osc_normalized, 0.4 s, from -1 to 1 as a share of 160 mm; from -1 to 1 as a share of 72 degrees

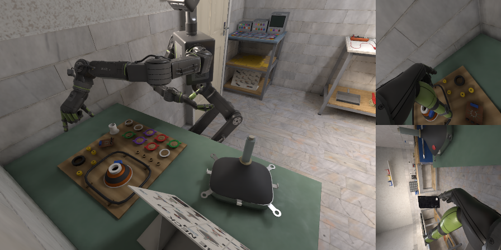R 14 256 173, -93 11 34, -12 80 -59, 96, tips 15 -12 123, 21 106 124, 4 106 125, -13 107 122, -28 104 102. L 631 345 213, 1 0 -100, -76 -65 0, 72, tips 15 12 123, 15 -105 124, 6 -43 74, -10 -40 66, -21 -39 60. Base. Camera 346 1046 650, -21 -76 -62, -96 28 -3

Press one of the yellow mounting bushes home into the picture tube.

[0.000, 0.000, 0.000, 0.000, 0.000, 0.000, -1.00, 0.000, 0.000, 0.000, 0.000, 0.000, 0.000, 0.000, 0.000, 0.000, 0.000, 0.000, 0.000, 0.000, 0.000, 0.000, 0.024, 0.022, -0.293, -0.001, 0.002, -0.247, 0.02, 0.000, -0.097, 0.010, 0.000, 0.119, 0.005, 0.000, 0.000, 0.000, 0.000, 0.000, 0.000, 0.000, 0.000, 0.000, 0.000, 0.000, 0.000]
